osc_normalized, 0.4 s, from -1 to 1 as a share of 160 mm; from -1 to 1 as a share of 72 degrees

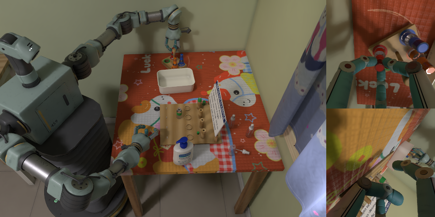R 389 216 38, -14 89 -43, -9 42 90, 48, tips 0 29 103, 29 17 147, -30 16 147. L 235 783 97, 0 0 -100, 92 -40 0, 14, tips 0 13 146, 14 -8 146, -14 -7 146. Base. Camera 828 -375 1102, -32 55 -77, 88 48 -3

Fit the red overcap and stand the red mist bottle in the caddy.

[0.189, 0.359, 0.256, 0.005, 0.009, -0.063, 0.32, 0.000, 0.000, 0.000, 0.000, 0.000, 0.000, 0.000, 0.000, 0.000, 0.003, -0.006, 0.186, 0.000, 0.000, 0.000, 0.59, 0.000, 0.067, 0.003, 0.049, -0.025, 0.004, -0.046, -0.028, 0.004, 0.000, 0.000, 0.000]
